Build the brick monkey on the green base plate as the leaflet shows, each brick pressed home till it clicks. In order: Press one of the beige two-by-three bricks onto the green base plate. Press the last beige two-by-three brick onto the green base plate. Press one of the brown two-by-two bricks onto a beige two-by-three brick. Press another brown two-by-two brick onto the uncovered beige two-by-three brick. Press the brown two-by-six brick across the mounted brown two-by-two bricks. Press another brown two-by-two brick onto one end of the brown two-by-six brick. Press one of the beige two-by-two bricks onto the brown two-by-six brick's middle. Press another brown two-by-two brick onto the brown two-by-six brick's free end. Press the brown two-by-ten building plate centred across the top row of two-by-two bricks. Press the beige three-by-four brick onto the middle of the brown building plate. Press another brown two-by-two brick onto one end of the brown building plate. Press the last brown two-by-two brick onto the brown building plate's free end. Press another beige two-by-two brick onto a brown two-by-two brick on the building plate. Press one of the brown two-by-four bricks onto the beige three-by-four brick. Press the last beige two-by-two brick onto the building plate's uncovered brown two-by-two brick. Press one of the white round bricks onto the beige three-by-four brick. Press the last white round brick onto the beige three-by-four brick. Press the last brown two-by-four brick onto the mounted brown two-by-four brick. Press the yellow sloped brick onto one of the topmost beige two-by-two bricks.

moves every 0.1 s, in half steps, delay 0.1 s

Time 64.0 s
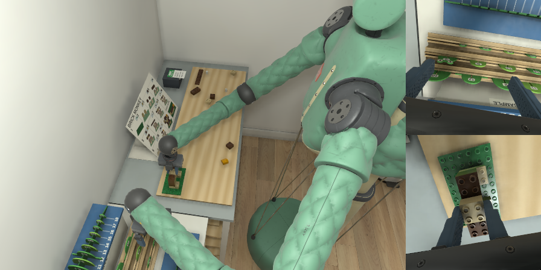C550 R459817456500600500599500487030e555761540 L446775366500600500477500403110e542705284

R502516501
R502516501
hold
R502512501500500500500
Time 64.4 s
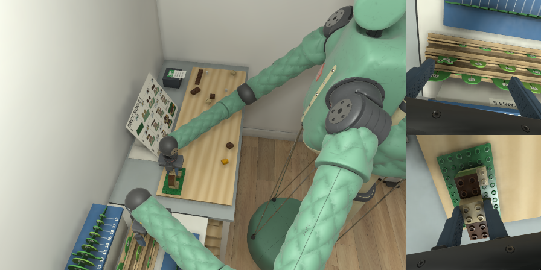C550 R459818456500600500599500487030e555761539 L446775366500600500477500403110e542705285

hold
R502510501
R502504501
R502498501500500500511
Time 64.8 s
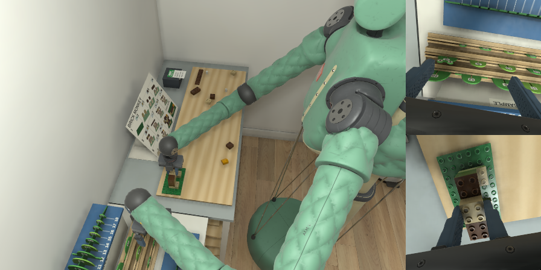C550 R459818456500600500599500487030e555761539 L446775366500600500477500403110e542705285

R502496501
R504496501
hold
R505490503
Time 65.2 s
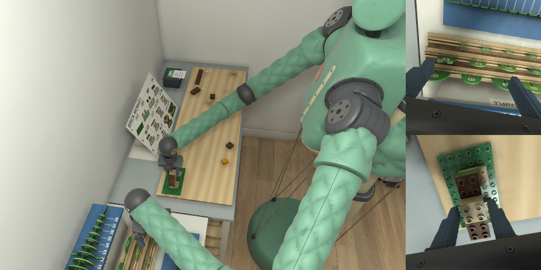C550 R459818456500600500599500487041e555761539 L446775366500600500477500403110e542705284

R505468503
R505442511500500500506
R514432540
R524438572
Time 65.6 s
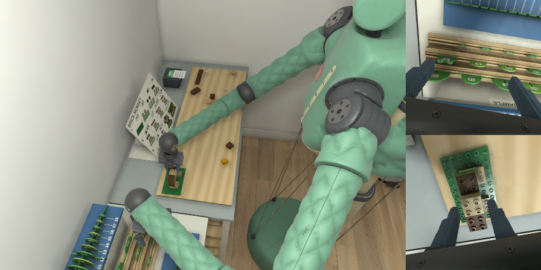C550 R460809459500600500599500487047e555760544 L446775366500600500477500403110e542705284

R532460597
R537484606500498500500
R538500612
R538504610
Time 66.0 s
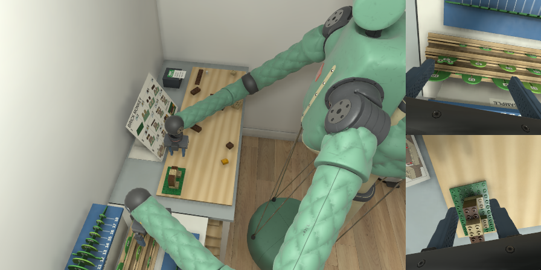C550 R467804480500600500599500487047e564759562 L446775366500600500477500403110e542705284

R537506608
R538508610
R537508606
R538508610
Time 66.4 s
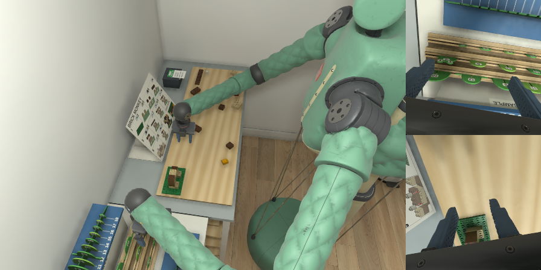C550 R475806502500600500599500487047e576757578 L446775366500600500477500403110e542705284

R538510612500498500500
R537510608
R538510610e553480557
R539510606e554480552
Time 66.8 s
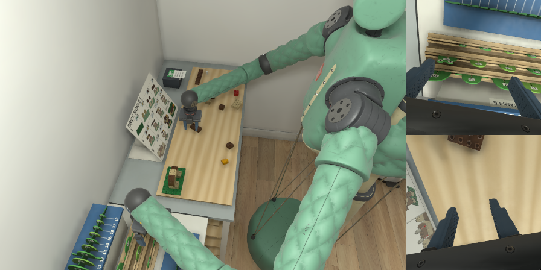C550 R482809525500600500599500488047e590752594 L446775366500600500477500403110e542705284

R537508606
R537508606
R538510610
R538510610500498500500
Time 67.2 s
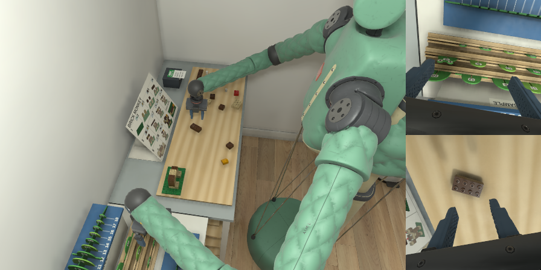C550 R490811547500600500599500488047e603746606 L446775366500600500477500403110e542705284

R538510612
R537508608
R538510610
R537510606
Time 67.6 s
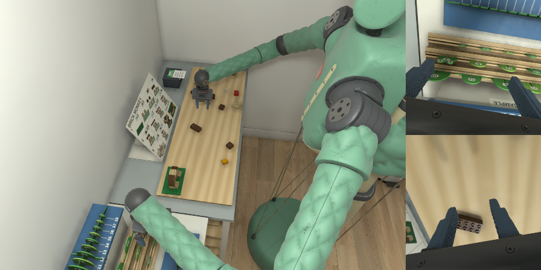C550 R498813570500600500599500489047e614738616 L446775366500600500477500403110e542705284

R537508608
R537508606
R538510610500498500500
R537512606
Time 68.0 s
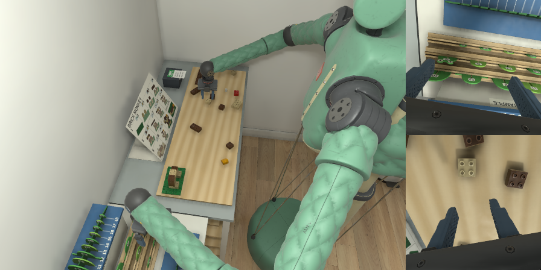C550 R505816593500600500599500490047e624729624 L446775366500600500477500403110e542705284

R535526600
R529536583
R520544555
R511542528
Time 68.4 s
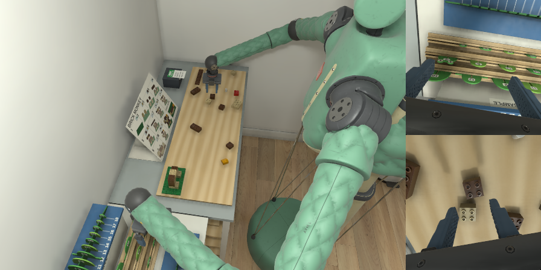C550 R511823610500600500600500490047e629725627 L446775366500600500477500403110e542705284

R504528507
hold
hold
hold
